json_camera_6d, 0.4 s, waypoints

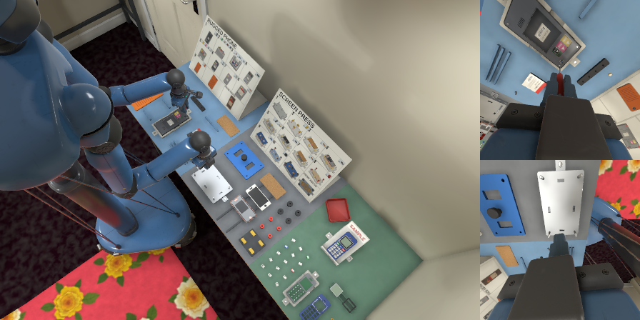R -142 23 1377, 0 41 91, -68 67 -30, 0. L -259 -242 1535, 1 40 92, 37 -85 37, 14. Base. Camera 1407, 0 -40 -92
{"right": {"position": [-0.142, 0.023, 1.377], "rotation": [0.730, 0.626, -0.277, -0.684, 0.666, -0.297], "gripper": 0.000}, "left": {"position": [-0.259, -0.242, 1.535], "rotation": [-0.928, -0.339, 0.153, 0.372, -0.852, 0.369], "gripper": 0.014}, "base": [0.000, 0.000, 0.000]}

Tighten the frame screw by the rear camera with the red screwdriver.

{"right": {"position": [-0.141, 0.023, 1.377], "rotation": [0.729, 0.626, -0.276, -0.684, 0.666, -0.298], "gripper": 0.000}, "left": {"position": [-0.258, -0.242, 1.538], "rotation": [-0.642, -0.703, 0.306, 0.767, -0.587, 0.261], "gripper": 0.000}, "base": [0.000, 0.000, 0.000]}
